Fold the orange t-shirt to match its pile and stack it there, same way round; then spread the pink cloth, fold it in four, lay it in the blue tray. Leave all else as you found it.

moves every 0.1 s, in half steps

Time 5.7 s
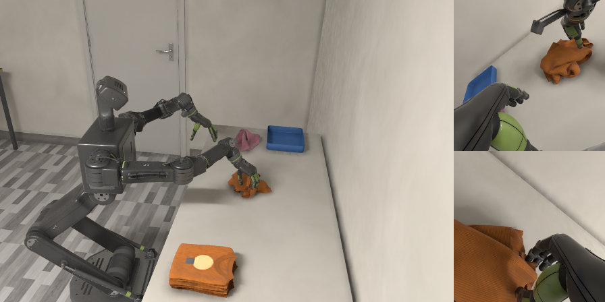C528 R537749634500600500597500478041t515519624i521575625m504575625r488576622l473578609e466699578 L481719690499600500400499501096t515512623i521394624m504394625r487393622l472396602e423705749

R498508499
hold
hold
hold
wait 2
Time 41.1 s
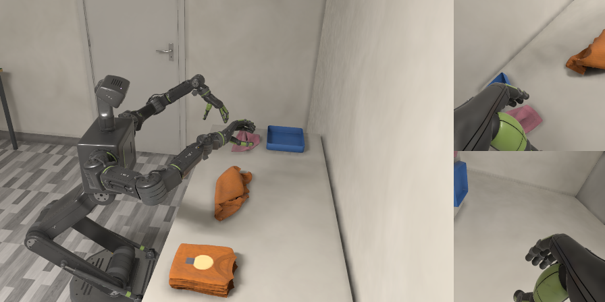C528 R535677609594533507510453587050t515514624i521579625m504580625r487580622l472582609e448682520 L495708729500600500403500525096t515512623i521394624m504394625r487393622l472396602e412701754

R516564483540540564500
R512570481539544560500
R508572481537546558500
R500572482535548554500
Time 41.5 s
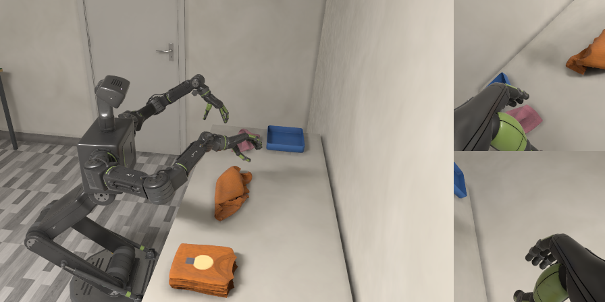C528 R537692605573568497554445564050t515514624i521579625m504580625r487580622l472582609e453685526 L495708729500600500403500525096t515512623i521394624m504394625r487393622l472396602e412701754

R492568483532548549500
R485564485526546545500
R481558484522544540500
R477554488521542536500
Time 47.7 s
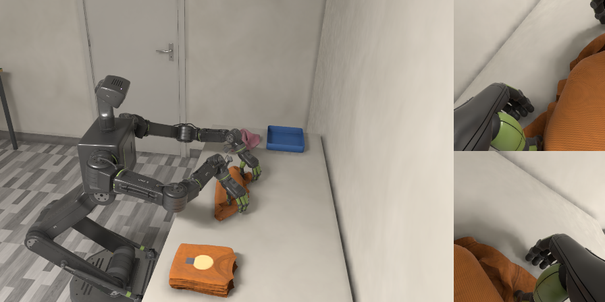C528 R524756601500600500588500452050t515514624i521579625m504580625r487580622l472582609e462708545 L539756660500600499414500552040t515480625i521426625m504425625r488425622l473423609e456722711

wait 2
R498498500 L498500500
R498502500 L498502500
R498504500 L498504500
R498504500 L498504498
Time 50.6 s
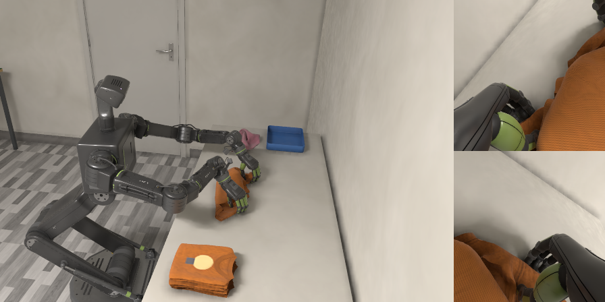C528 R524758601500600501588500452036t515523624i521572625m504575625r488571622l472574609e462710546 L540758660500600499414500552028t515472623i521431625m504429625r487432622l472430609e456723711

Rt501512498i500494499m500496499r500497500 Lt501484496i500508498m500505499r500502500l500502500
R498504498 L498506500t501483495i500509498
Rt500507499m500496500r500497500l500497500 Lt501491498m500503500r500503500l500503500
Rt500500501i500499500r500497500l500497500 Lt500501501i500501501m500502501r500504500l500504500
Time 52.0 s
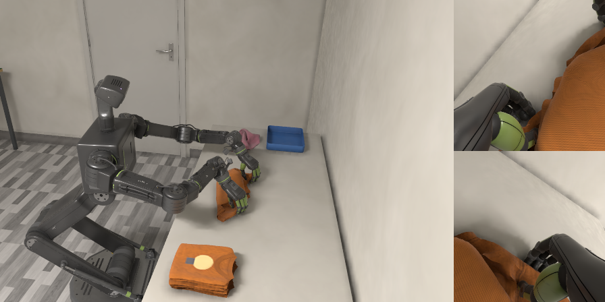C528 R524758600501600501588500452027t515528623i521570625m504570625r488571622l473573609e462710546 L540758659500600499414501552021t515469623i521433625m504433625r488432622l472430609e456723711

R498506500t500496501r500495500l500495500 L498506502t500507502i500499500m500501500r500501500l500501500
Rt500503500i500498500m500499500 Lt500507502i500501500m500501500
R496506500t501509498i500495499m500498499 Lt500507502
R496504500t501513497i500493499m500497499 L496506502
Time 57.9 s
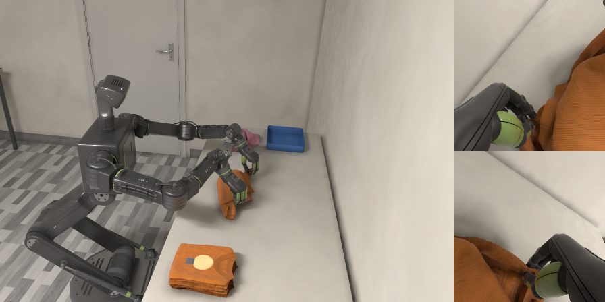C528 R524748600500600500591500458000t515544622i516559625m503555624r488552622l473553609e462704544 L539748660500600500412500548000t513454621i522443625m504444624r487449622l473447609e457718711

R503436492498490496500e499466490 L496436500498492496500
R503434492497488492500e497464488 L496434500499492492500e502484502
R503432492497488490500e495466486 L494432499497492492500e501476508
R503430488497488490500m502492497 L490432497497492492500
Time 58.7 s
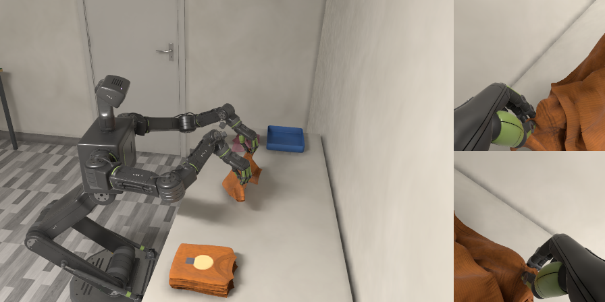C528 R528717595513599497596486477000t516544622i516559626m504555624r488552622l473553609e460691537 L538717660513599496408514535000t513454621i522443625m504444624r487449622l473447609e458708714

R504422482497486488500 L488424499497490488500
R504424482497486488500e486466481 L488420499497490488500
R503424484497486488500 L488422499495492487500
R503422486497486486500 L490422499495492487500
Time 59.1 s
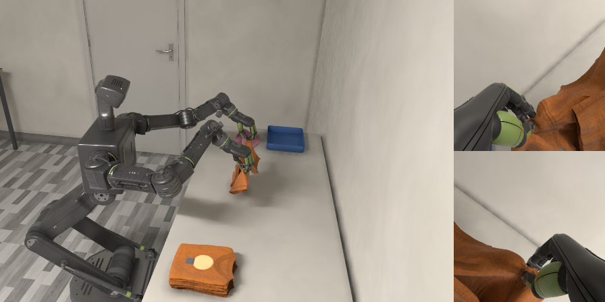C528 R529700592523597497596477487000t516544622i516559626m504555624r488552622l473553609e457683533 L536700660523597494407524528000t513454621i521443625m504444624r487449622l473447609e459702714

R501422488499488486500 L490422499497492488500
R499424488501490486500 L490424497497494486500
R499424488501490484500 L490426497497496486500e500468498
R501426488500490484500 L492426497497496486500e500464496
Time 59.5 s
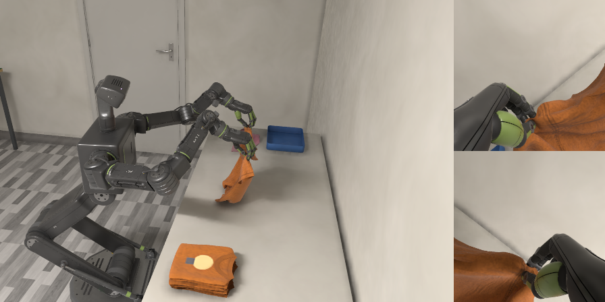C528 R531684589534594500594466496000t516544622i516559626m504555624r488552622l473553609e455679531 L535684659533594493409534523000t513454621i521443625m504444624r487449622l473447609e459695714

R499428490500492484500 L492426497497494486500
R499430490501492486500e489474493 L492430497497494486500
R499430490501492486500 L492432495495496486500
R499434490499492486500 L492434495497496486500
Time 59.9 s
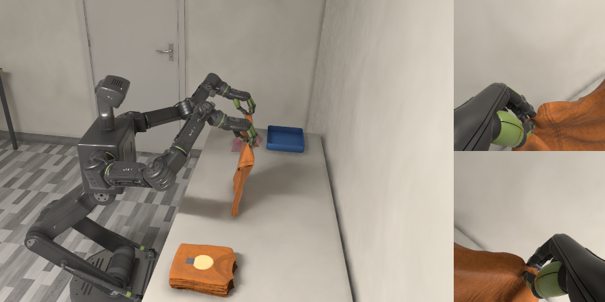C528 R531668587544590502590456502000t516545622i516559626m504555625r488552622l473553609e452673529 L534668658543590492412544518000t513454621i521443625m504444624r487449622l473447609e459688712

R499438492499492486500 L492438495497496488500
R499440492501492488500 L492438495497496488500
R499442494501492488500 L494442495497496488500
R498446496499494488500 L494446495497496490500
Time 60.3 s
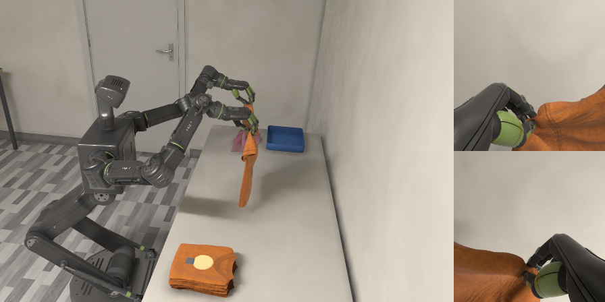C528 R532657586551586505586449506000t516545622i516559626m504555625r488552622l473553609e451670529 L533657658551586492415551515000t513454621i521443625m504444624r487449622l473447609e460682709

R496450496499494490500 L494450497499496490500
R496458496501494492500 L494456497499496492500
R498474498 L494474497499498494500
R498490500
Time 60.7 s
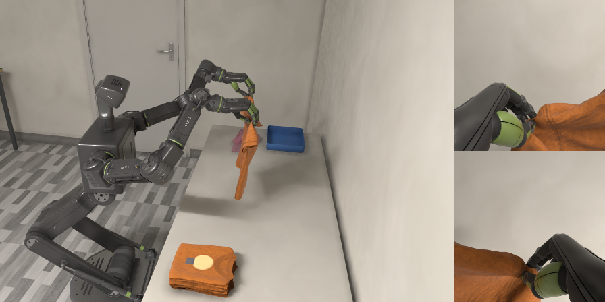C528 R532647585556582507582443510000t516545622i516560626m504555625r488552622l473553609e450668530 L533647657556582492419557512000t513454621i521443625m504444624r487449622l473447609e460678707

R498498500500500498500
hold
hold
hold
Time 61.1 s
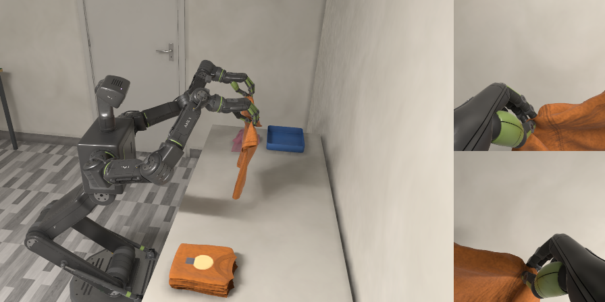C528 R532647585557582507581443510000t516545622i516560626m504555625r488552622l473553609e450668530 L533647657557582492419557512000t513454621i521443625m504444624r487449622l473447609e460678707

hold
R496498502
L496496502
R498498502
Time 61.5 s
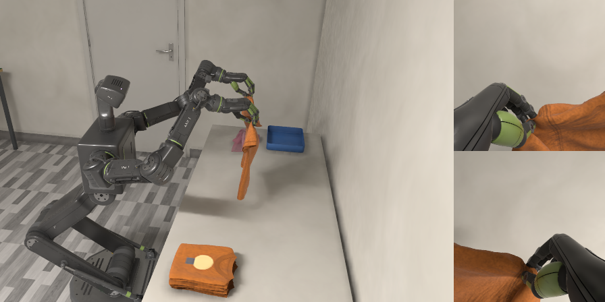C528 R532647585557582507581443510000t516545622i516560626m504555625r488552622l473553609e450668529 L533647657557582492419557512000t513454621i521443625m504444624r487449622l473447609e460678707

hold
L498498500
hold
hold
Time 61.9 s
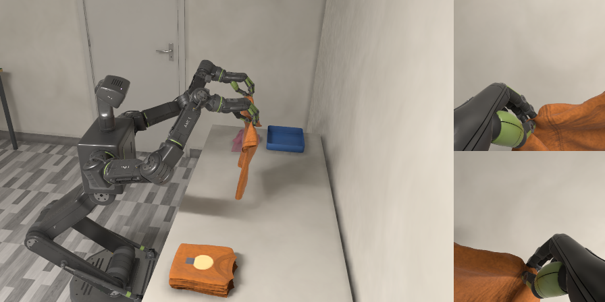C528 R532647585557582507581443510000t516545622i516560626m504555625r488552622l473553609e450668530 L533646657557582492419557512000t513454621i521443625m504444624r487449622l473447609e460678707

hold
hold
hold
hold
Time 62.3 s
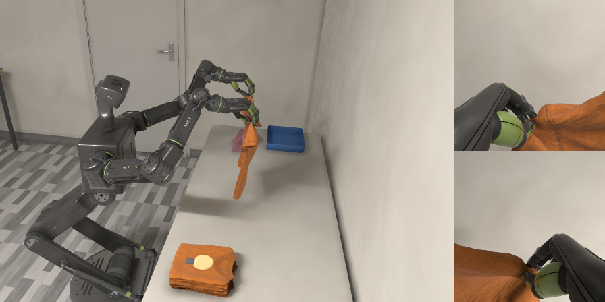C528 R532647585557582507581443510000t516545622i516560626m504555625r488552622l473553609e450668530 L533647657557582492419557512000t513454621i521443625m504444624r487449622l473447609e460678707

hold
hold
hold
hold
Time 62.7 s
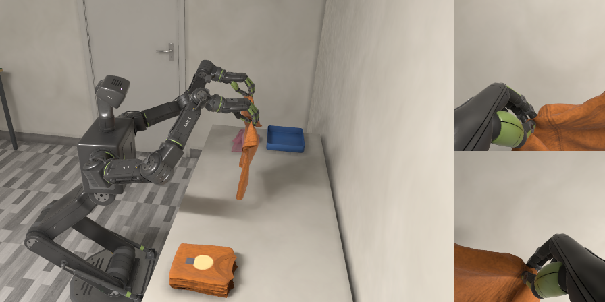C528 R532647585557582507581443510000t516545622i516560626m504555625r488552622l473553609e450668530 L533647657557582492419557512000t513454621i521443625m504444624r487449622l473447609e460678707

hold
hold
hold
hold
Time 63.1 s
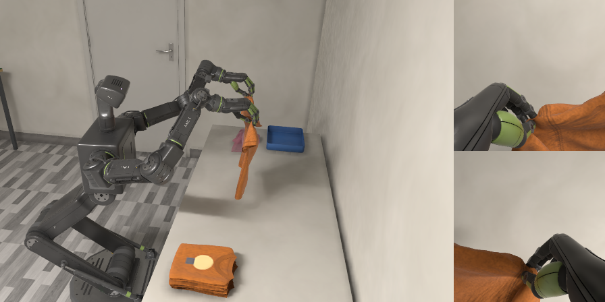C528 R532647585557582507581443510000t516545622i516560626m504555625r488552622l473553609e450668530 L533647657557582492419557512000t513454621i521443625m504444624r487449622l473447609e460678707

hold
hold
hold
B500501499
B499506495
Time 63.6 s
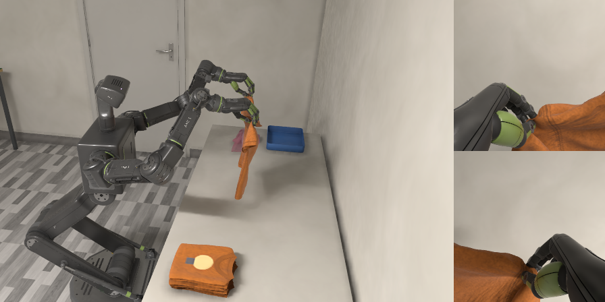C528 R532647585557582507581443510000t516545622i516560626m504555625r488552622l473553609e450668530 L533647657557582492419557512000t513454621i521443625m504444624r487449622l473447609e460678707

B498513489
B498522482
B497530476
B496537471
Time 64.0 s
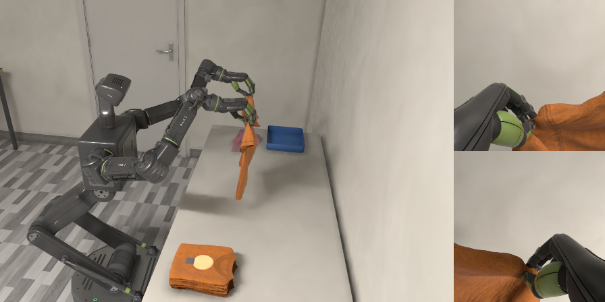C528 R529647585557582505582443506000t516545622i516560626m504555625r488552622l473553609e445668535 L533646657556582489420557517000t513454621i521443625m504444624r487449622l473447609e463678712

B496543466
B496549460
B496554455
B495558452
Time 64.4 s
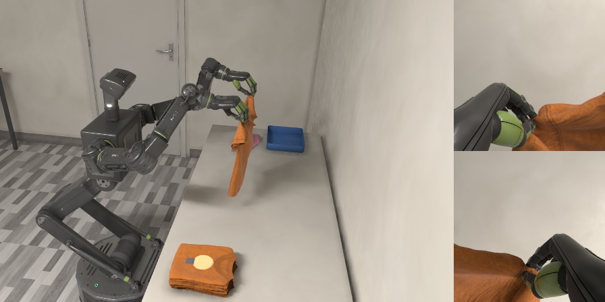C528 R523647589557582499582443497000t516545622i516559626m504555625r488552622l473553609e432668549 L535646659555582484422557524000t513454621i521442625m504444624r487449622l473447609e472678722

B495562450
B495565448
B495566446
B495567445
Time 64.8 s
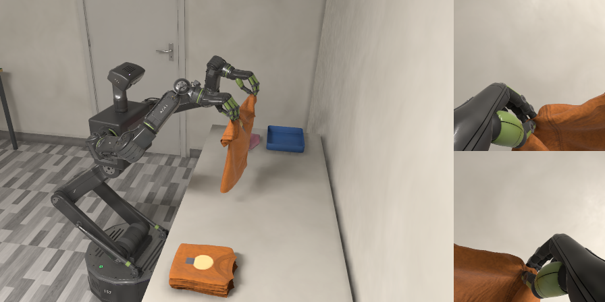C528 R515647594556582490580443485000t516545622i516559626m504555625r488552622l473553609e419668569 L538646662552582475427557536000t513454621i521442625m504444625r487449622l473447609e485678734

B495567445
B495566446
B495563448
B495560451
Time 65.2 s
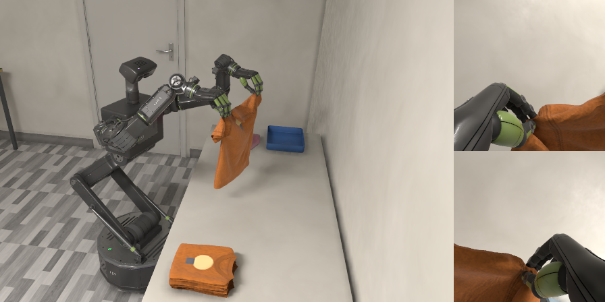C528 R507647602553582479576443470000t516545622i516559626m504555625r488552622l473553609e408669592 L542647665546582466435557549000t513454621i521442625m504444625r487449622l473447609e501678744

B495556454
B496552458
B496546462
B496540467
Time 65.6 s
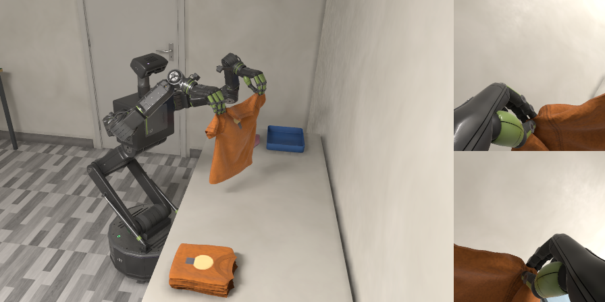C528 R503647608551582473572443461000t516545622i516559626m504555625r488552622l473553609e403668612 L545647666542582461441557557000t513454621i521442625m504444625r487449622l473447609e515678750

B497533473
B497526479
B498518485
B499510492
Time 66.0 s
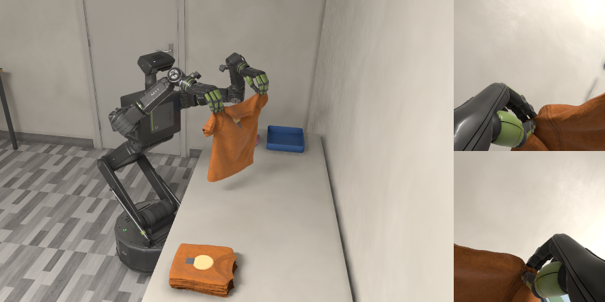C528 R500647612548582469569443455000t516545622i516559626m504555625r488552622l473553609e401669622 L547647667538582457446557561000t513454621i521442625m504444625r487449622l473447609e523678752

hold
hold
hold
hold
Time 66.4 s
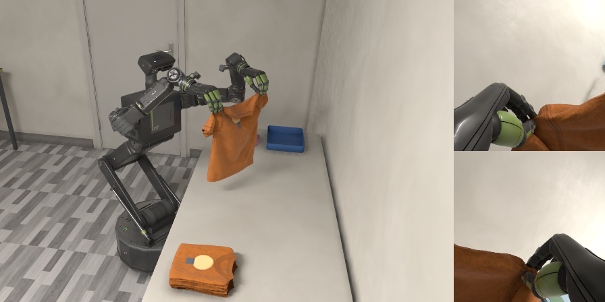C528 R500647612548582469569443455000t516545622i516559626m504555625r488552622l473553609e401668623 L546647666538582457446557562000t513454621i521442625m504444625r487449622l473447609e523678752

hold
hold
hold
hold
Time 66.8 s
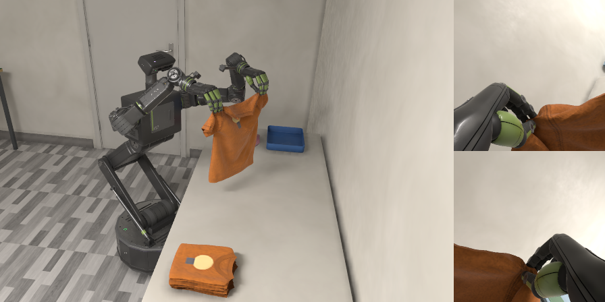C528 R500647612548582469569443455000t516545622i516559626m504555625r488552622l473553609e401668623 L546647667538582457446557562000t513454621i521442625m504444625r487449622l473447609e523678752

hold
hold
hold
hold
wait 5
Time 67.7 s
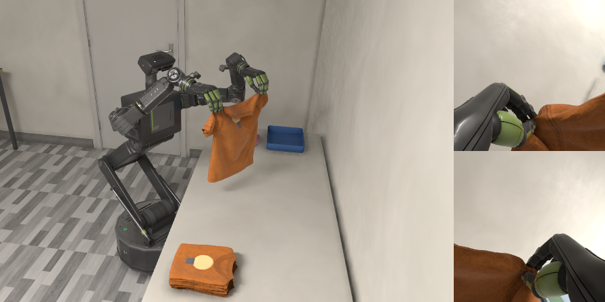C528 R500647612548582469569443455000t516545622i516559626m504555625r488552622l473553609e401668623 L546647666538582457446557562000t513454621i521442625m504444625r487449622l473447609e523678752

R493498522500502500500 L506498513500504500500
R490500541501504502500 L518500522501508502500
R490500556502506503500 L523502530501508502500
R491502560502508503500 L525502532501510502500
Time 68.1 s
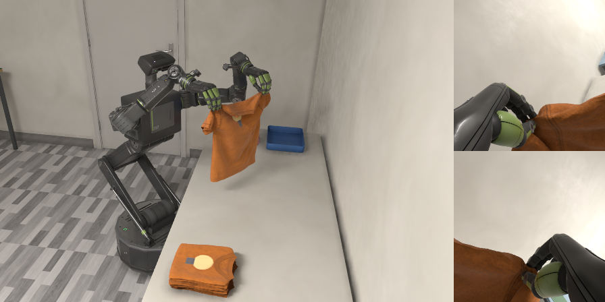C528 R498647619546583469568444452000t516545622i516559626m504555625r488552622l473553609e402667624 L550647670536582456448557564000t513454621i521442625m504444625r487449622l473447609e524679755

R490502563502508503500 L526502530501512502500
R487504565502508503500 L527504532501510502500
R487504568502508503500 L525504532503512500500
R487504572502508503500 L525504532503512500500
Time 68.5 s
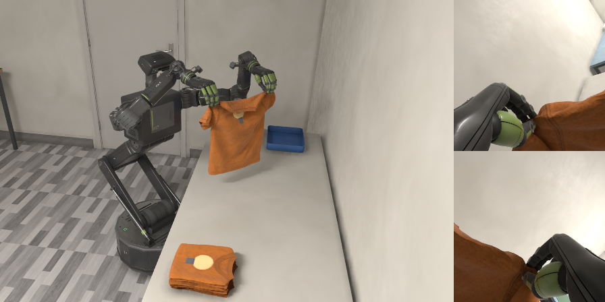C528 R495649635542584467566446447000t516545622i516559626m504555625r488552622l473553609e405663627 L556648677530584454455555570000t513454621i521442625m504444625r487449622l473447609e526682761

R489504576502508503500e523470526 L525506532501512502500
R491506577503510505500 L525506532501514502500
R492508576503510505500 L521506530501514502500
R493508578503510505500e526464540 L518506529503512500500
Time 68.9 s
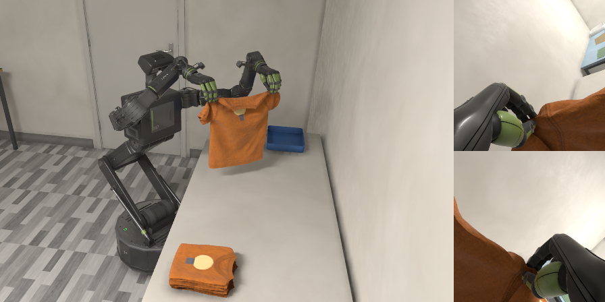C528 R494651652537586466563450441000t516545622i516559626m504555625r488552622l473553609e411657633 L561650684525584452461554575000t513454621i521442625m504444625r487449622l473447609e527684765

R493506578502510503500e516450547 L516508526503510500500
R493506578502510503500i503478491e511444554 L514506527501510502500
R493508578504510502500e508444560 L514508524503510500500
R495510577505512504500e506446564 L513508522502508499500
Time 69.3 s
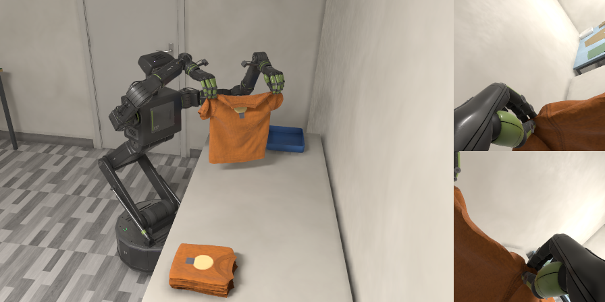C528 R493653669532588465559452435000t515545622i516559626m504555625r488552622l473553609e414645645 L565653690520585452467552579000t513454621i521442625m504444625r487449622l473447609e528685769

R496510574505512504500e507448569 L510508522500508500500
R496510571504510502500e503452571 L509508520501508502500
R495510567504508502500e502458572 L509510516503508500500
R496508564504508502500e498462574 L506510515503506500500
